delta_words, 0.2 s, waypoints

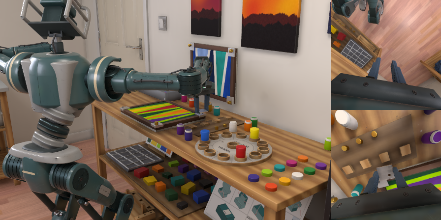R 152 470 1534, 0 100 0, -89 0 -46, 40. L -563 417 1842, 0 100 0, -90 0 43, 30. Base. Camera 541, -1 29 96, 100 3 0

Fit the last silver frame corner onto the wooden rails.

R left 22 up 6 away 54 cw 15 close 39 L right 0 B500500500
